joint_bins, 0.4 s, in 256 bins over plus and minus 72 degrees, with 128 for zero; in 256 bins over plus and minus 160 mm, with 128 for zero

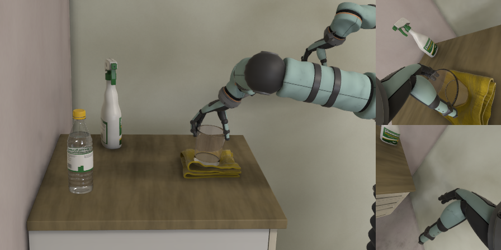R joints 113 40 -75 98 -139 105 -129, 503 11 246, 0 0 -100, 100 0 0, 81, tips 13 -10 103, 18 89 104, 3 90 105. L joints 89 86 -90 109 81 -77 106, 535 376 100, 0 0 -100, -86 -50 0, 79, tips 13 9 103, 18 -84 105, 3 -82 106. Torso joints 255. Camera -690 1369 627, 76 -57 -30, -59 -81 3

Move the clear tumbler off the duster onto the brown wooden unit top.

128 128 128 128 128 128 128 255 128 128 128 128 128 128 128 128 128 129 129 128 128 130 127 128 205 128 124 128 128 131 129 128 131 128 128
